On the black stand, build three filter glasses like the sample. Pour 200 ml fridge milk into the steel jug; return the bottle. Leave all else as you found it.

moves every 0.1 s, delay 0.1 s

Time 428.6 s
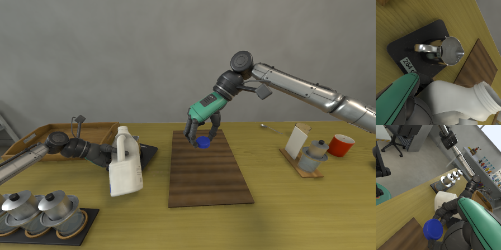C532 R514568335500600503406501466032t514523624i525571626m506567626r490543556l478542551e593537288 L444604356598518505518412455061t506494623i522419626m504416627r488412622l473407608e391568258 E500524

L500501500492500498500
hold
hold
Rt504525493 L501497498497500500500
hold
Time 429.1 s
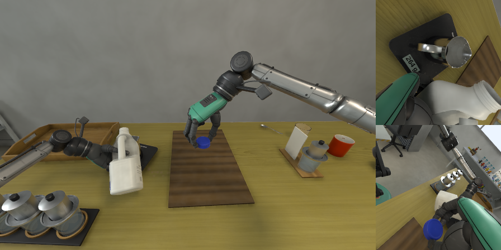C532 R514568335500600503406501466032t514523624i525571626m506567626r490543556l478542551e593537288 L444606356599516504516409461061t506494623i522419626m505416627r488412622l473407608e392568259 E500524

L501497499497500499500
hold
L500496499
hold
hold
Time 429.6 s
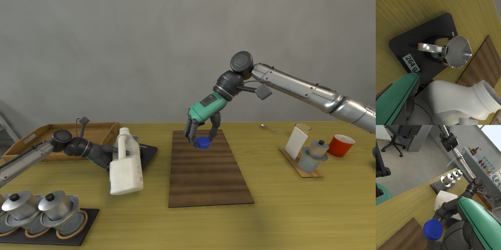C532 R514568335500600503406501466032t515523624i525571626m506567626r490543556l478542551e593537288 L444606356599516504516409462061t506494623i522419626m505416627r488412622l473407608e392569260 E500524

Lt514457492m499519495l500503501
hold
hold
hold
hold
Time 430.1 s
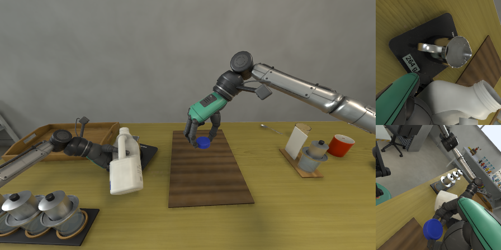C532 R514568335500600503406501466032t515523624i525571626m506567626r490543556l478542551e593537288 L444606356599516504516409462061t506494624i522419626m504416627r488412622l473407608e392569260 E500524

hold
hold
hold
hold
hold
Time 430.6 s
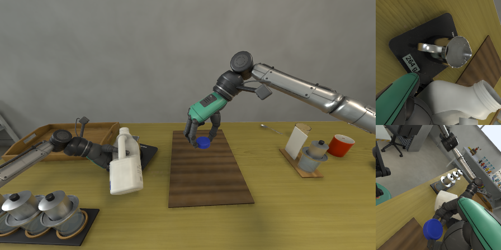C532 R514568335500600503406501466032t515523624i525571626m506567626r490543556l478542551e593537288 L444606356599516504516409462061t506494624i522419626m504416627r488412622l473407608e392569260 E500524

hold
hold
hold
hold
hold
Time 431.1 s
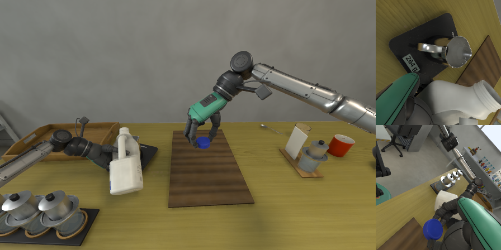C532 R514568335500600503406501466032t515523624i525571626m506567626r490543556l478542551e593537288 L444606356599516504516409462061t506494624i522419626m504416627r488412622l473407608e392569260 E500524

hold
hold
hold
hold
L499500499496500499500
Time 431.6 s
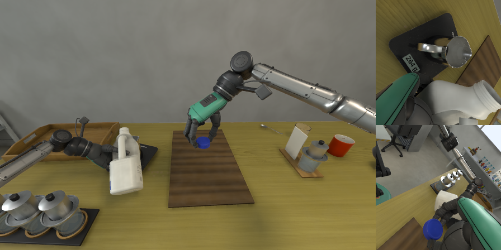C532 R514568335500600503406501466032t515523624i525571626m506567626r490543556l478542551e593537288 L444606356599516504516409462061t506494624i522419626m504416627r488412622l473407608e392569260 E500524

L499503500494500499500
L499502501493500499500
L500500500494500499500
L500499499494500498500
L501500499493500498500
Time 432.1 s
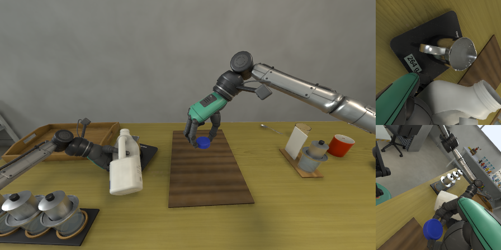C532 R514568335500600503406501466032t515523624i525571626m506567626r490543556l478542551e593537288 L444608357599515503515407467061t507494624i522419626m504416627r488412622l473407608e394569262 E500524

L501499499493500498500
L500499499494500499500
L500499499494500499500
L500499499494500499500t512457492m500519495r500505499l501502501
L501500498494500498500
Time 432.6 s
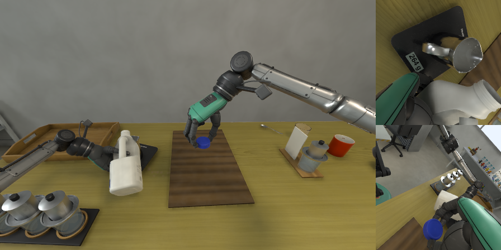C532 R514568335500600503406501466032t515523624i525571626m506567626r490543556l478542551e593537288 L443609357599513502513404475061t507494624i522419626m504416627r488412622l473408608e396570264 E500524

L501500499494500498500
L500500499494500499500l500501500
L500499499494500499500
L501499499493500498500t514458492l499505502
L501499499493500498500i498527494l499507502
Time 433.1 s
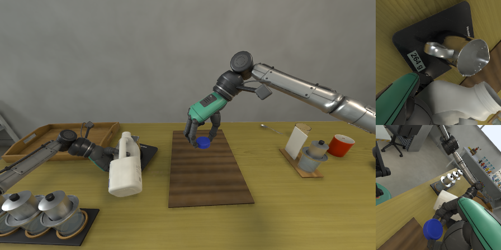C532 R514568335500600503406501466032t515523624i525571626m506567626r490543556l478542551e593537288 L443611357599511501511403481061t505493623i522419626m505415626r489411621l474407607e398570266 E500524

L501499499494500499500t512458492m500520496r499506500l498507502
L501499499494500499500
L500499499494500498500
L500499499494500498500
hold
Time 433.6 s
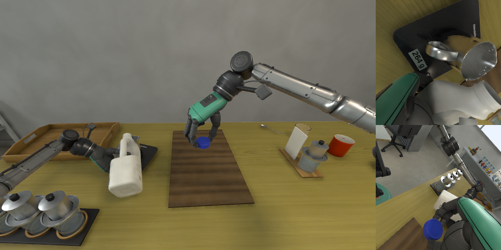C532 R514568335500600503406501466032t515523624i525571626m506567626r490543556l478542551e593537288 L443612358600508500508401489061t506493623i521419626m505416626r488411621l473409608e401570270 E500524

L501497498
L500497498
hold
hold
hold
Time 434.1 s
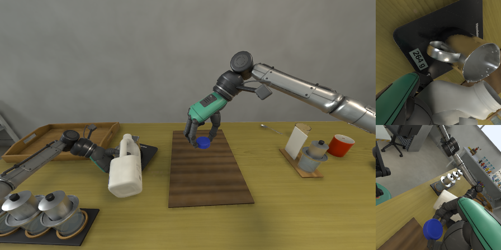C532 R514568335500600503406501466032t515523624i525571626m506567626r490543556l478542551e593537288 L444613357600508500508401490061t506493623i521419626m505416626r488411621l473409608e401570270 E500524

hold
hold
hold
hold
hold
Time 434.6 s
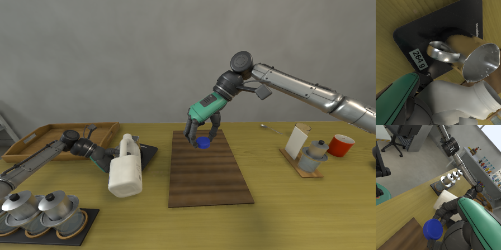C532 R514568335500600503406501466032t515523624i525571626m506567626r490543556l478542551e593537288 L444613358600508500508401490061t506493623i521419626m505416626r488411621l473409608e401570270 E500524

hold
hold
L500495498
hold
hold
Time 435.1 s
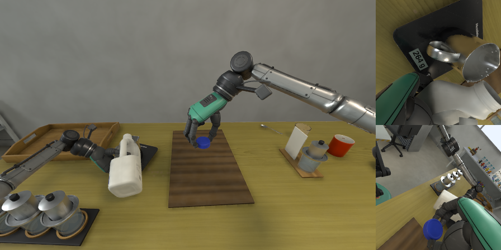C532 R514568335500600503406501466032t515523624i525571626m506567626r490543556l478542551e593537288 L444612357600508500508401490061t506493623i521419626m505416626r488411621l473409608e401570270 E500524

L501497499
L501497499497500500500
hold
hold
hold
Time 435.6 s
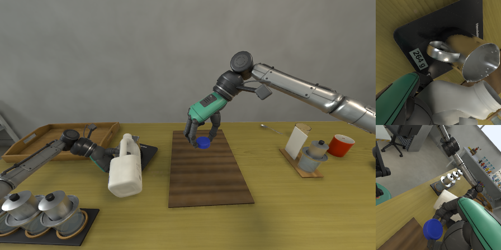C532 R514568335500600503406501466032t515523624i525571626m506567626r490543556l478542551e593537288 L444612357600508500508401491061t506493623i521419626m505416626r488411621l473409608e401570270 E500524

L501496498498500499500
hold
hold
L500496499497500500500
hold
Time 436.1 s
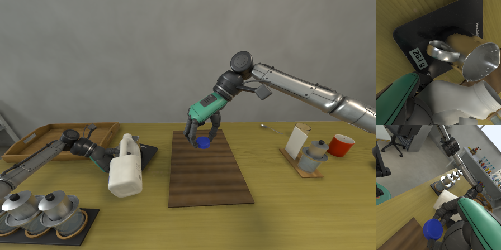C532 R514568335500600503406501466032t515523624i525571626m506567626r490543556l478542551e593537288 L444612357600507500507401491061t506493623i521419626m505416626r488411621l473409608e401570270 E500524

L501496498497500499500
L501496497496500499500
hold
hold
L500497499497500499500
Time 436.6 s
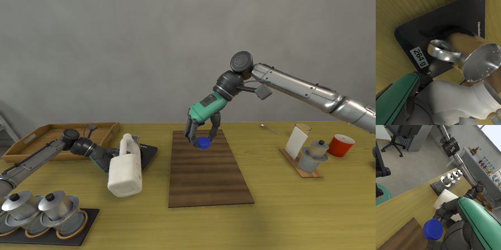C532 R514568335500600503406501466032t515523624i525571626m506567626r490543556l478542551e593537288 L444612357600507500507400493061t506493623i521419626m505416626r488411621l473409608e402570270 E500524

hold
hold
L501496498
hold
hold
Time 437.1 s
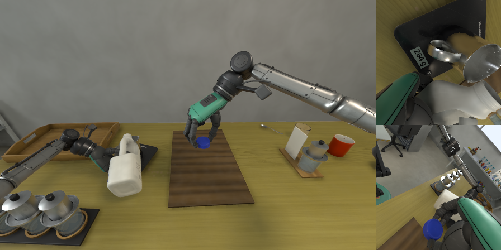C532 R514568335500600503406501466032t515523624i525571626m506567626r490543556l478542551e593537288 L444612357600506500506400494061t506493624i521419626m505416626r488411621l473409608e402570271 E500524

hold
hold
hold
L501496498497500500500
hold
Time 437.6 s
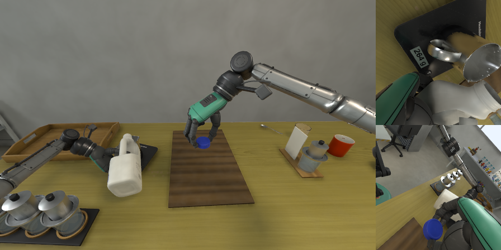C532 R514568335500600503406501466032t515523624i525571626m506567626r490543556l478542551e593537288 L444612357600506500506400494061t506493623i521419626m505416626r488411621l473409608e402570271 E500524

L501496498497500499500
L500496498497500499500
hold
L500496499497500500500
L501496499
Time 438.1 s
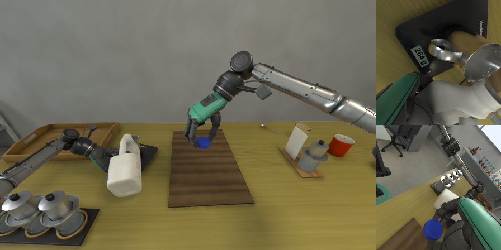C532 R514568335500600503406501466032t515523624i525571626m506567626r490543556l478542551e593537288 L444611357600506500506400496061t506493624i521419626m505416626r488411621l473409608e402569271 E500524

hold
hold
hold
hold
Ri496482495m500490496
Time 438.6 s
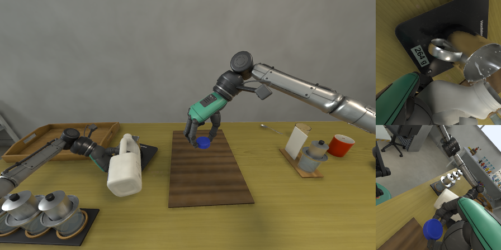C532 R514568335500600503406501466032t515523624i525571626m506567626r490543556l478542551e593537288 L444611357600506500506400497061t506493624i521419626m505416626r488411621l473409608e402569271 E500524

hold
L500496498497500499500
hold
Rt503527492
L501496499497500500500
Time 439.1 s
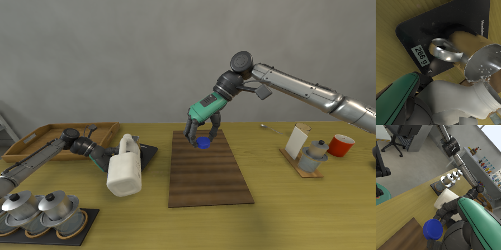C532 R514568335500600503406501466032t516522624i523571626m506567626r490543556l478542551e593537288 L444611357600505500505400498061t506493624i521419626m505416626r488411621l473409608e403569271 E500524

L501495498
L501495498497500499500
L500496498497500499500
hold
hold
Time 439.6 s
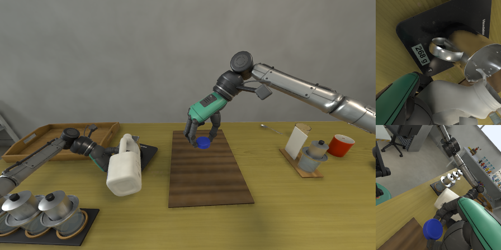C532 R514568335500600503406501466032t516522624i523571626m506567626r490543556l478542551e593537288 L444611357600505500505400500061t506493624i521418626m505416626r488411621l473409608e403569272 E500524

Rt501527492 Ll499506502
L501496498
hold
hold
L500496499497500500500
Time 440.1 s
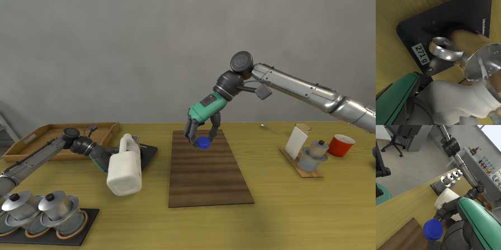C532 R514568335500600503406501466032t515522624i523571626m506567626r490543556l478542551e593537288 L444610357600505500505400500061t507493624i521418626m505416626r488412621l473410608e403569272 E500524

hold
L501496499497500499500
L501496498497500499500
L501495498497500499500
hold
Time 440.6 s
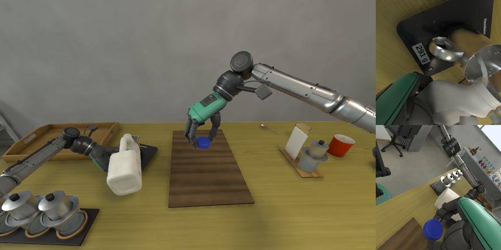C532 R514568335500600503406501466032t515522624i523571626m506567626r490543556l478542551e593537288 L444610357600504500504400502061t507493624i521418626m505416626r488412621l473410609e403569272 E500524

L500496498497500499500
hold
L501496499
L501496499
hold
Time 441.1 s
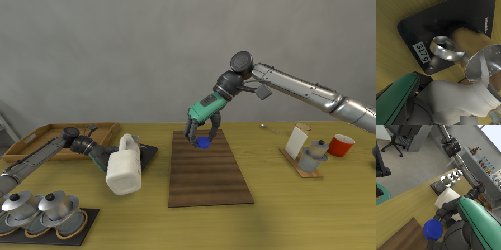C532 R514568335500600503406501466032t515522624i523571626m506567626r490543556l478542551e593537288 L444610357600503500503400504061t508493624i521418626m505416626r488412621l473410609e404569273 E500524

hold
hold
hold
hold
L501497499499500500500
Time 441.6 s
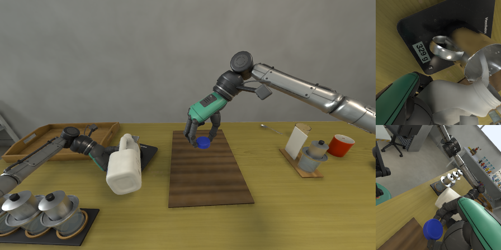C532 R514568335500600503406501466032t515522624i523571626m506567626r490543556l478542551e593537288 L444610357600503500503400504061t508494624i521418626m505416626r488412621l473410609e404569273 E500524

hold
hold
Rt501527492 L500497498
hold
hold
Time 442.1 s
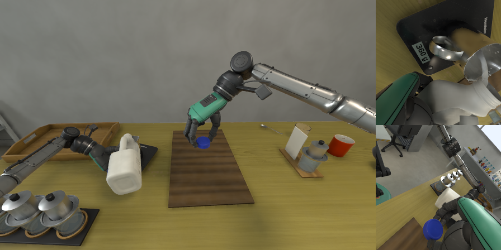C532 R514568335500600503406501466032t515522624i523571626m506567626r490543556l478542551e593537288 L444610357600504500504400503061t508494624i521418626m505416626r488412621l473410609e404569273 E500524

L501495498
hold
L500495498
L500496498
hold
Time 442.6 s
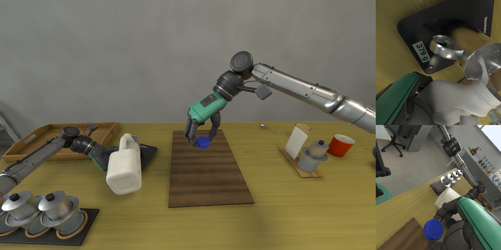C532 R514568335500600503406501466032t514523624i523571626m506567626r490543556l478542551e593537288 L444609356600504500504400503061t508494624i521418626m505416626r488412621l473410609e403569272 E500524

hold
hold
hold
hold
hold
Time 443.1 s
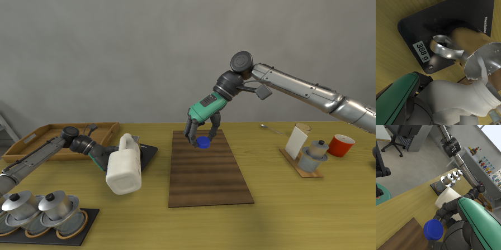C532 R514568335500600503406501466032t514523624i523571626m506567626r490543556l478542551e593537288 L444609356600504500504400503061t508494624i521418626m505416626r488412621l473410609e403569272 E500524

hold
hold
hold
hold
L500499499502500501500
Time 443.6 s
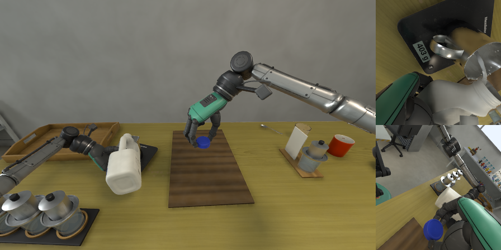C532 R514568335500600503406501466032t514523624i523571626m506567626r490543556l478542551e593537288 L444609356600504500504400503061t508494624i521418626m505416626r488412621l473410609e403569272 E500524

Rt504527492m500489496 L500501500505500502500
L500502500506500502500
L500501501507500502500
L500501501506500502500
L500500500505500502500
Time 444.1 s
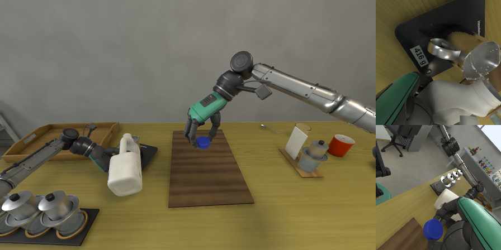C532 R514568335500600503406501466032t514523624i523571626m506567626r490543556l478542551e593537288 L444611357600507500507401491061t508494624i521418626m505416626r488412621l473410609e401570269 E500524

L500499500
L500498499
hold
hold
hold
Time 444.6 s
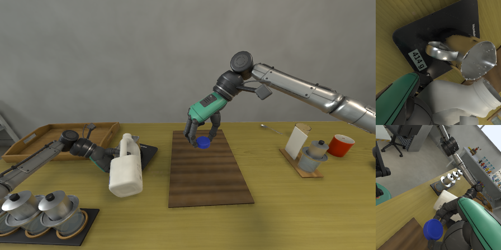C532 R514568335500600503406501466032t514523624i523571626m506567626r490543556l478542551e593537288 L444612357600509500509401486061t507494624i521419626m505416626r488412621l473410609e400571268 E500524

hold
L500497498499500500500
L500495499501500501500
L499493499504500501500e493496495
L499488498507500502500e489495490
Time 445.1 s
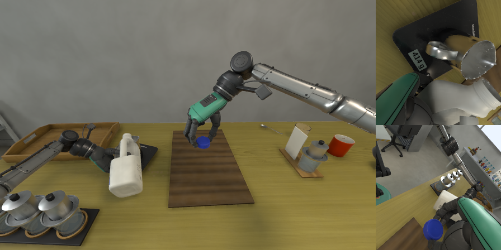C532 R514568335500600503406501466032t514523624i523571626m506567626r490543556l478542551e593537288 L444612358600510501510402483061t507494624i521419626m505416626r488412621l473410609e399570267 E500524

L501484496509500503500e486495486
L502480495510500503500e485494483
L502481493511500503500e485495482
L502482494511500504500e487495481
L501485494511500504500e489495485
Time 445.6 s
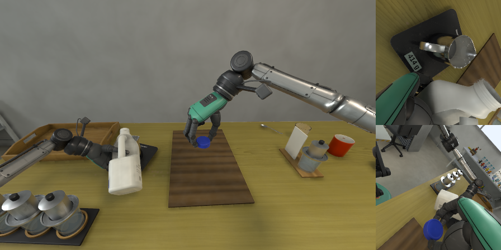C532 R514568335500600503406501466032t514523624i523571626m506567626r490543556l478542551e593537288 L444604356599516503516409463061t506494624i521419626m505416626r488412621l473409608e391568258 E500524

L501487495511500503500e489494485
L501488495511500503500e490494486
L502489495511500503500e491495486
L505489496511500503500e492494486
L515491496511500503500
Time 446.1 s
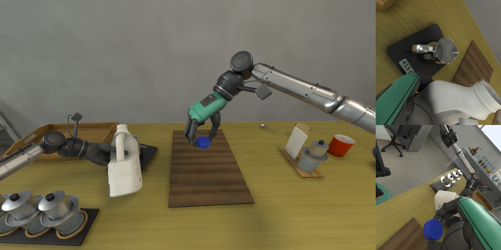C532 R514568335500600503406501466032t514523624i523571626m506567626r490543556l478542551e593537288 L445600354597521508522422441061t505494623i521419626m504416626r488412621l473409608e386565250 E500524

L524490498510500503500
L530492499509500503500
R501499499 L532494499509499503500
L533495500509499503500
L533495500508500503500
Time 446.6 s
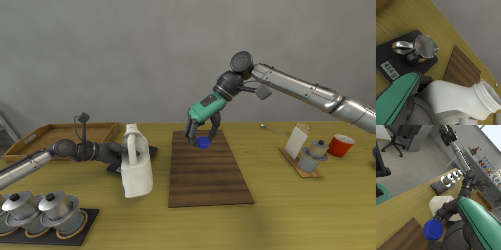C532 R514568335500600503406501466032t514523624i523571626m506567626r490543556l478542551e593537288 L459597354596525514527439426061t505494623i521419626m504416626r488412621l473409608e386566250 E500524

L533494500509500503500
L533493500509500503500
L533493500509500503500
L532494500509500503500
L532495499509499503500
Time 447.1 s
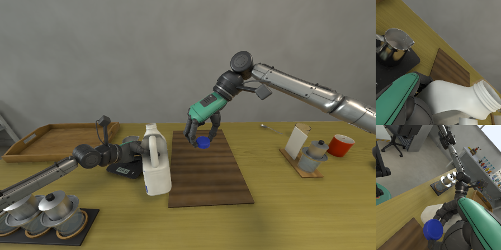C532 R514568335500600503406501466032t514523624i523571626m506567626r490543556l478542551e593537288 L477596354594528518530457415061t505494623i521419626m504416626r488412621l472409608e391572255 E500524

L533494499509499502500
L533494499509500502500
L532494500509500503500r500505500l501504501
L529495500508500503500
L526495499507500502500
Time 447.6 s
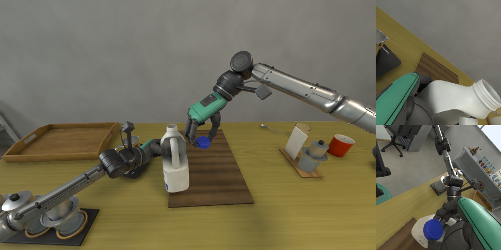C532 R514568335500600503406501466032t514523624i523571626m506567626r490543556l478542551e593537288 L494594355593529524532476408061t506494623i521419626m504416626r488412621l472410609e402583258 E500524

L520496499506500502500
L514496499504499501500
L506497499501499501500
hold
L500496498
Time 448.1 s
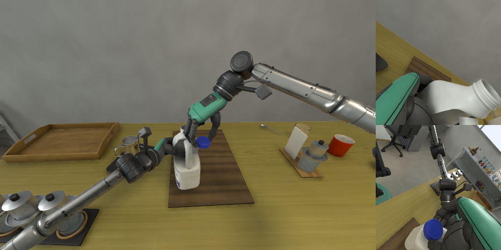C532 R514568335500600503406501466032t514523624i523571626m506567626r490543556l478542551e593537288 L502594356592529528533485407061t507494624i521419626m504417626r488413621l473410609e407588259 E500524

hold
L500498499
L499505501500500500500
R499499499 L498512502501500501500t509457492r500505500
R494499503 L498514501502500501500
